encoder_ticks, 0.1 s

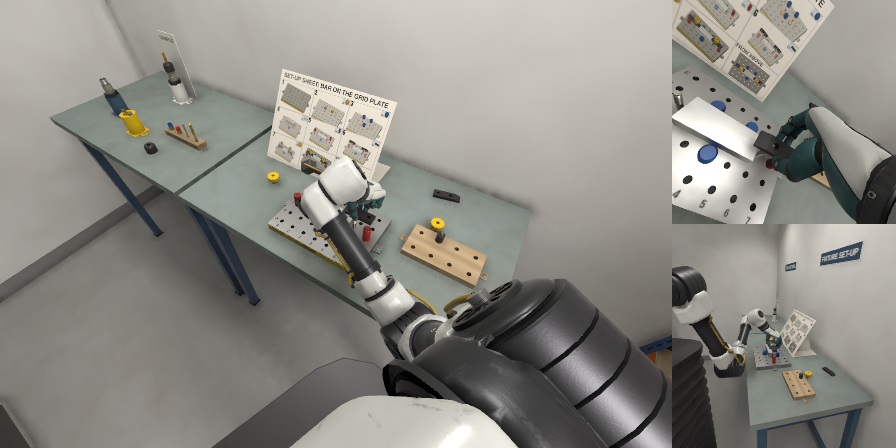R joints 12 13 107 -22 -103 60, 427 -388 120, 0 0 -100, 36 -93 0, 22, tips 15 29 124, 24 66 125, 6 66 125, -10 43 56, -22 42 51. Torso joints 441. Base. Head -35 50. Camera 54 -49 679, 52 -37 -77, -58 -81 0
2189,2194,3264,1799,875,2726,22,15,29,124,24,66,125,6,66,125,-10,43,56,-22,42,51,441,0,0,2048,1645,2621

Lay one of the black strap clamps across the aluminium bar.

2189,2190,3256,1791,880,2724,8,18,51,116,22,52,121,6,55,120,-11,42,56,-21,41,51,441,0,0,2048,1645,2621
